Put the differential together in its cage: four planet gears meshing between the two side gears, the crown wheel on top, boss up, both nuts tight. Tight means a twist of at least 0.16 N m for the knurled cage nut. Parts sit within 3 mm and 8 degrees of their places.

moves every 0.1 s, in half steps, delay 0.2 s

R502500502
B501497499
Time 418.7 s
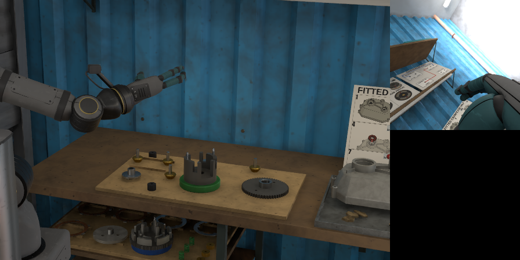C518 R482586610527486595594483470081t513490603i518589604m503590605e370582570

B504489495
B509477489
B513465484
B517455480
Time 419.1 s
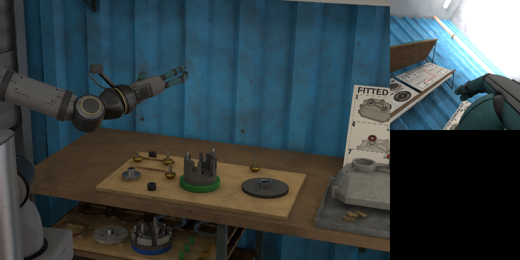C518 R487586609529486595593483469081t513490603i518589604m503590605e375582572

B520447477
B522442474
B522438473
B522437472
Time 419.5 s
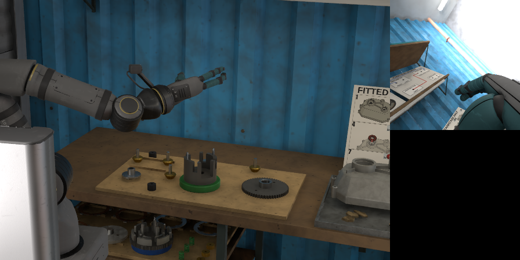C518 R513586609535486593591483463081t513490603i518589604m503590605e398582579

B522439473
B521443474
B519449477
B516457481
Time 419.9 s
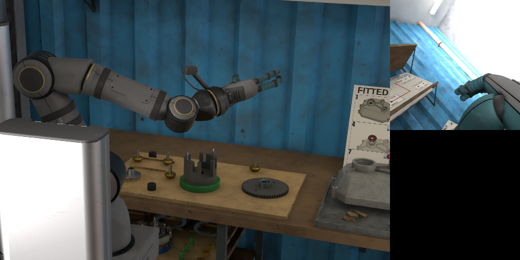C518 R543586606542486590588483456081t513490603i518589604m503590605e425582585

B513467485
B508478490
B504490496
hold
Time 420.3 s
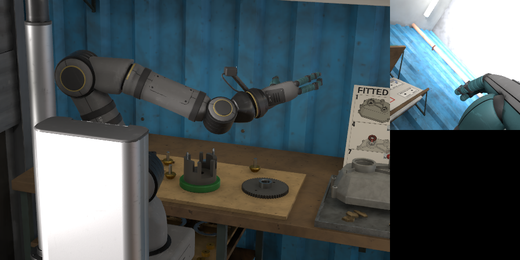C518 R561586603546486588586483452081t513490603i518589604m503590605e442582587

hold
hold
hold
hold
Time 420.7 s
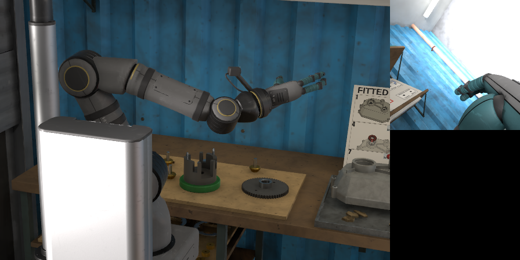C518 R561586603546486588586483452081t513490603i518589604m503590605e443582587

hold
R501500504498500500500
R505504521490496498500
R511514550476488498500e519490485
R514526593456476495500e534482473
R512542635437462488500e554476466
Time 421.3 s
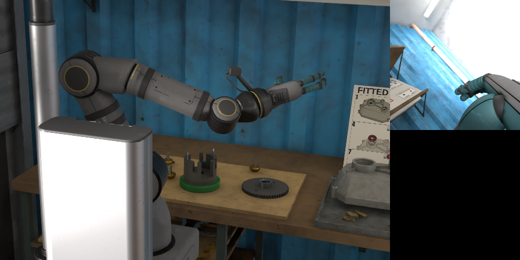C518 R561586604545489588586481453081t513490603i518589604m503590605e443581587

R501558676418450477500e572472466
R482574708406436463500e589472473
R454588732399424446500e603474485
R425602741399412430500e611478505
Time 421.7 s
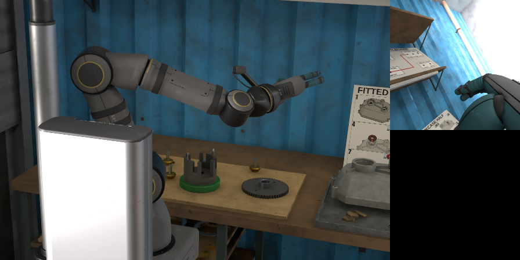C518 R562595628525522595591462485081t513490603i518589604m503590605e454577581

R394610741406402417500e611486527
R370612727419396407500e604494548
R353610706434394403500
R345602679450396405500
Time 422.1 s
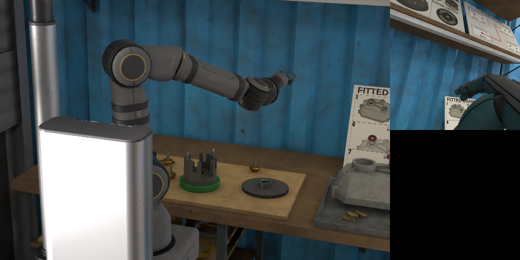C518 R548614668499569572558442557081t513490603i518589604m503590605e473574583

R345592650465404414500
R360576618479416426500e534518572
R383560587489432442500
R419540556494452459500
